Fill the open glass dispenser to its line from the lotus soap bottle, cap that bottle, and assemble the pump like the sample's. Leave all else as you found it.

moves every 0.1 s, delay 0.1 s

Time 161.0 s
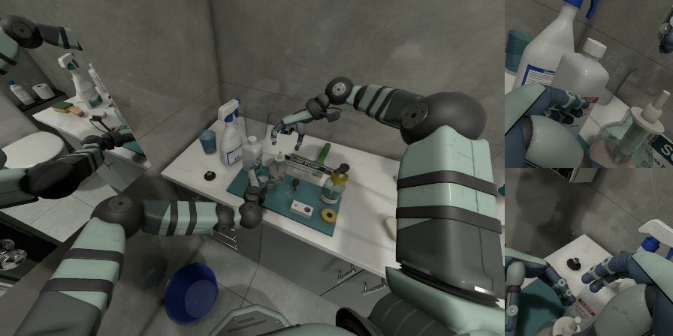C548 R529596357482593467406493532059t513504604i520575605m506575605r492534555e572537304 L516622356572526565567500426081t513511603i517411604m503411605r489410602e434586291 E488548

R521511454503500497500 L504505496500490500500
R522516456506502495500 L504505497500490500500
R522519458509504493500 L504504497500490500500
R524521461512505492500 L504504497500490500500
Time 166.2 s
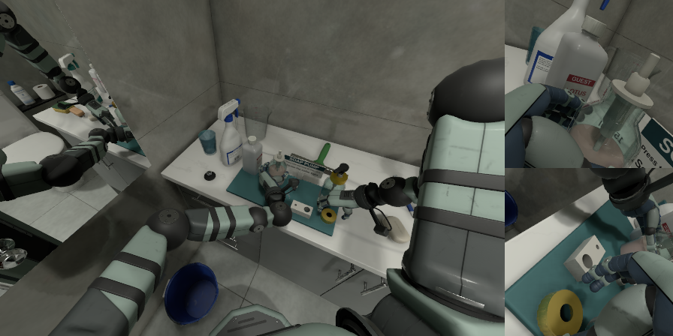C548 R565635321504600506411501546060t513503604i520575605m506576605r492534555e568527298 L523628363552526581584500446065t513498604i517421605m503419605r489418602e455597290 E488548

R499508502 Lt500497500i500502500m500501500r500505500
R499507502 L499501499t501483499i499512501m500504500r500507500
R499508500 L499502499t502467495i499521500m500509500
R499509499 L500503499t503457489i499526498m500513499r500506500
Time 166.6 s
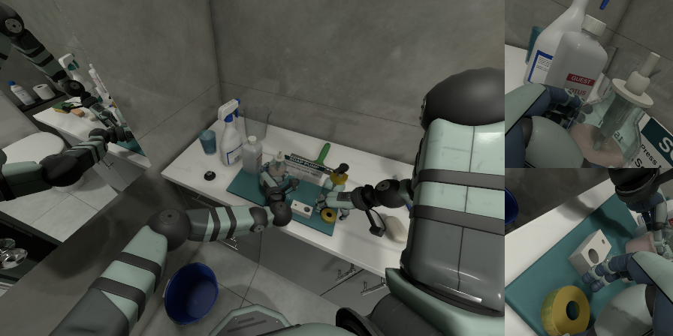C548 R565639323504600506411501546060t513503604i520575605m506576605r492534555e569530300 L523629363552525582584500446063t513496604i518421605m503420605r489422602e455597290 E488548

Li499525498
Lt502457489i499526498m500513499r500506500
hold
hold
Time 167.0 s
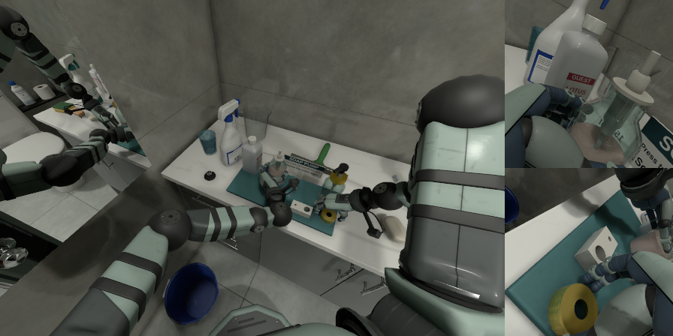C548 R565642323504600506411501546060t513503604i520575605m506576605r492534555e570532302 L524629363552525582584501446060t514494604i518422605m504421605r490422602e456597290 E488548

hold
hold
R500500500
R500500501
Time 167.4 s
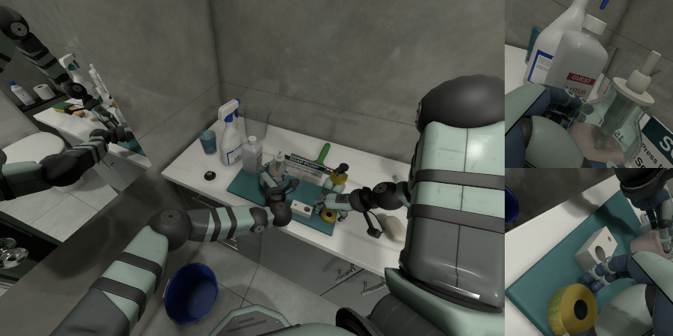C548 R565642323504600506411501546060t513503604i520575605m506576605r492534555e570532302 L524629363552525582584501446060t514495605i518422605m504421605r490423602e456597290 E488548

hold
hold
hold
Rt500504500i500497500m500496500
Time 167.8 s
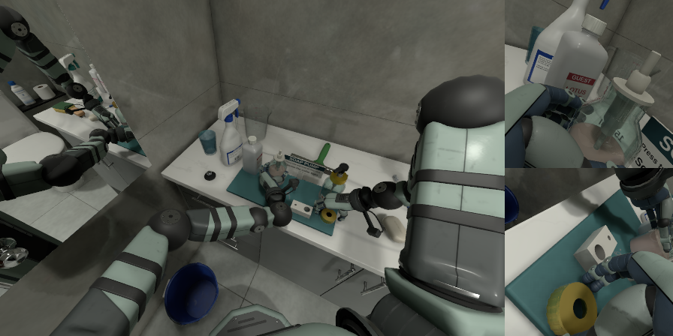C548 R565642324504600506411501546060t513503604i520575605m506576605r492534555e570532302 L524629363552525582584501446060t514495605i518422605m504421605r490423602e456597290 E488548

R499500499t500508500i500493500m500493500
R499501500t500511500i500490500m500490500
Rt500502500i500497500m500496500
R500501499t500506500i500498500m500497500 Lt501458488r501507500
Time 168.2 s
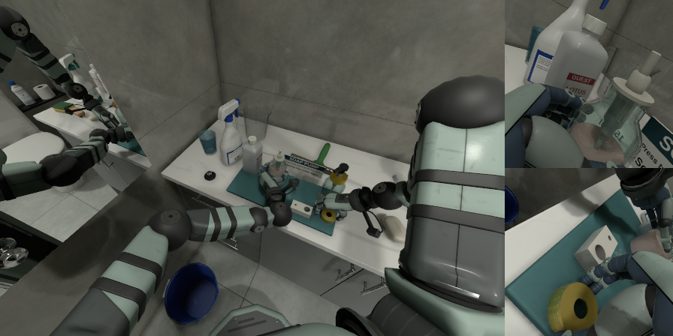C548 R565642324504600506411501546048t513509604i520569605m506569605r492534555e570533302 L524629363552525582584501446060t514495605i518422605m504421605r490423602e456597290 E488548

Rt501512499i500496500m500496499r500500498
Rt501519497i499492499m499493498
R499498500t501516497r500500497 Lt503455486i499529496m500516498r500506500
R499495500t501517497i499490499m500490498
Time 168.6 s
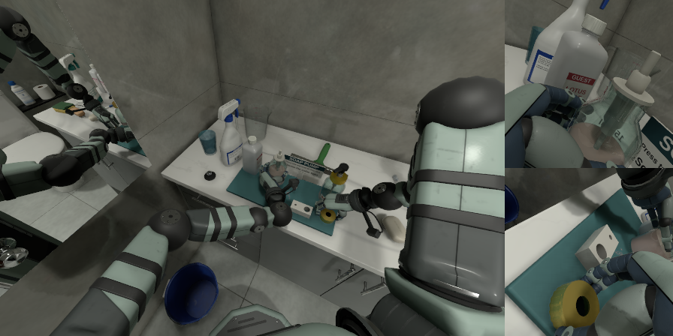C548 R565642323504600506411501546043t513512604i520568605m505568605r492534554e570533302 L524629363552525582584501446060t514494604i518422605m504421605r490423602e456597290 E488548

R498489500r500500498
R493477499r500500498
R487465500r500500498
R482458503e473470480
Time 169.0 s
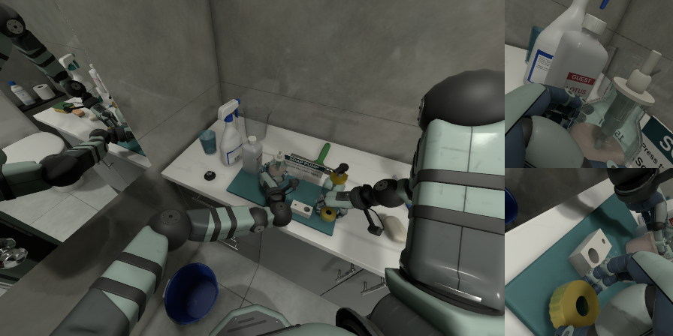C548 R564638324504600506411501546042t513513604i520568605m506567605r492534551e568529300 L524629363552525582584501446060t515495605i518422605m504422605r490423602e455597290 E488548

R479455506500499500500r500500498e470471477
R477455511500495500500
R475457515500490500500
R474461521500487500500r500501498
